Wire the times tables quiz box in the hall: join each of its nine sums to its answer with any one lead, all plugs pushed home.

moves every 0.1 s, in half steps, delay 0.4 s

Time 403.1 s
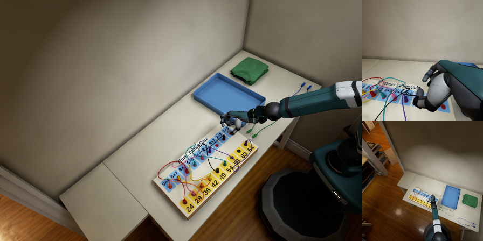C552 R535720409445577468450500586012t517528607i518566607m506543574e652638376

B467502432
B470502440
B474502446
B479501457
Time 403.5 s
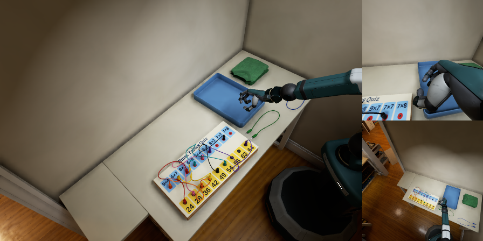C552 R561720444439577481471500596012t517528607i518566607m506543575e667638385

R498500500 B485501471
B491501483
R498500500
hold
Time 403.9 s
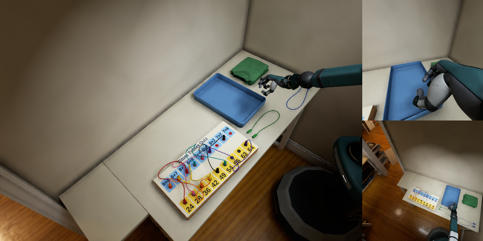C552 R587720467436577492488500599012t517528607i518566607m506543575e681638390

hold
hold
R500480498 B500500500
R496464490500498500500
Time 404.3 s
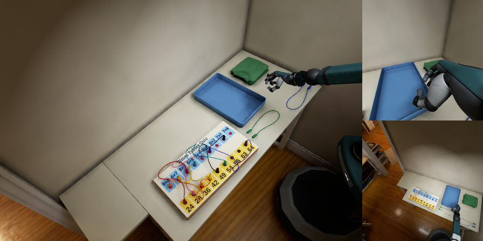C552 R594720471436577495492500600012t517528607i518566607m506543575e687638391

R486470459500492500500
R472490427500484500500
R464530408500480500500
R463566404500478500500
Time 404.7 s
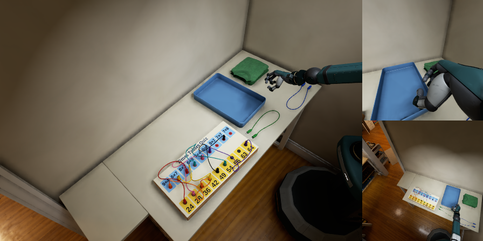C552 R593717470436577495492500600012t517528607i518566607m506543575e687638390

R463590406500478500500
R464598408500478500500
R470604420500482500500
R475604437500486500500
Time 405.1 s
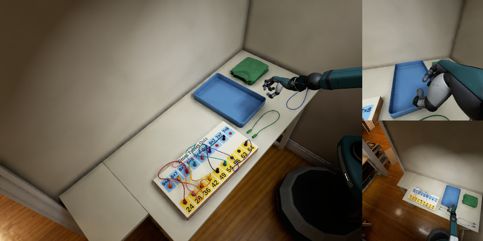C552 R588719455437577487480500598012t517528607i518566607m506543575e690637386

R484584457500490500500
R493556478
R498528492
R498510498
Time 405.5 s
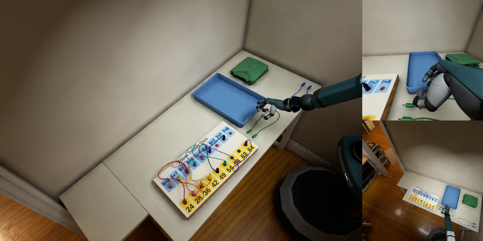C552 R581740437440577478466500594012t517528607i518566607m506543575e681638391

hold
hold
R500508494500500500500
R501520488500498500500
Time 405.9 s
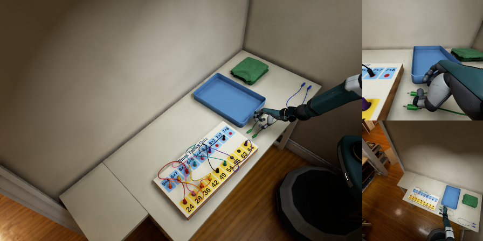C552 R580751433440577476463500593012t517528607i518566607m506543575e670641396

R499538482500496500500
R499554476500494500500
R499560472500494500500
R499558474
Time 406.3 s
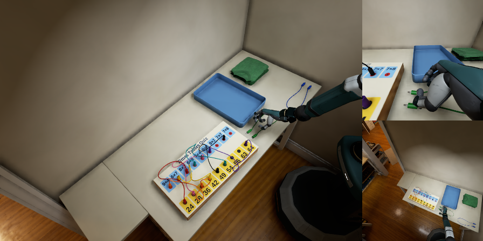C552 R580752432440577476463500593012t517528607i518566607m506543575e670642396

R499544484500498500500
R498530496
R498520504
R498516506t500505500i500495501
